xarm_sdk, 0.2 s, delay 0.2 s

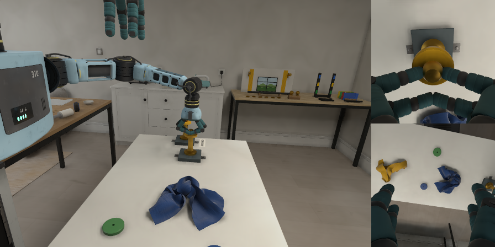R 396 -113 502, 0 0 -100, 0 100 0, 112, tips 19 -66 131, 19 66 131, -19 66 131, -19 -66 131. L 574 313 111, 0 1 -100, 97 -22 0, 18, tips 19 16 108, 19 -18 109, -19 -6 103, -19 5 103. Base. Camera 471 -587 475, 8 94 -32, 100 -8 3
right.set_servo_cartesian([395.7, -112.9, 501.9, -180.0, -0.1, 180.0])
right.set_gripper_position(850)
right.move_thumb(18.6, -65.8, 131.2)
right.move_index(18.6, 65.7, 131.2)
right.move_middle(-18.6, 65.7, 131.2)
right.move_ring(-18.6, -65.7, 131.2)
left.set_servo_cartesian([573.5, 313.0, 110.6, -179.7, -0.3, 77.1])
left.set_gripper_position(140)
left.move_thumb(18.6, 16.5, 108.4)
left.move_index(18.6, -18.1, 108.8)
left.move_middle(-18.6, -5.6, 102.9)
left.move_ring(-18.6, 5.4, 103.0)
base.move(0.0, 0.0, 0.0)

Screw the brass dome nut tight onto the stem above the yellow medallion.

right.set_servo_cartesian([395.7, -112.6, 501.8, -179.9, -0.1, 180.0])
left.set_servo_cartesian([559.7, 326.4, 111.0, -179.7, -0.2, 18.5])
left.set_gripper_position(28)
left.move_thumb(18.6, 7.6, 102.7)
left.move_index(18.6, -4.2, 100.1)
left.move_middle(-18.6, -4.8, 102.1)
left.move_ring(-18.6, 5.7, 102.5)
base.move(0.2, -0.1, 0.0)
